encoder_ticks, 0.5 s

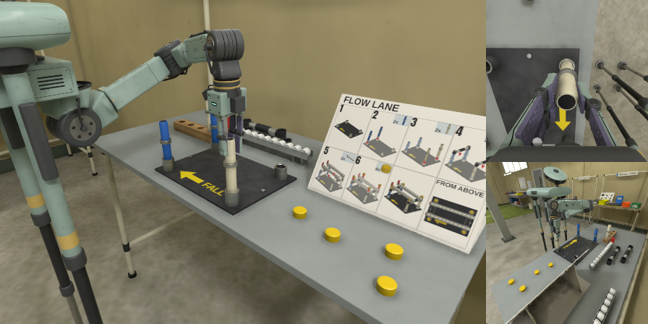R joints -3 112 74 108 -115 -97 -19, 470 -361 177, 0 0 -100, -100 2 0, 26. Torso joints 602. Base. Camera -47 -928 485, 64 64 -42, 70 -71 -2
2013,3317,2893,3277,736,940,1837,26,602,0,0,2048

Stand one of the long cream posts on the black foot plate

2013,3315,2894,3279,738,941,1841,48,602,0,0,2048
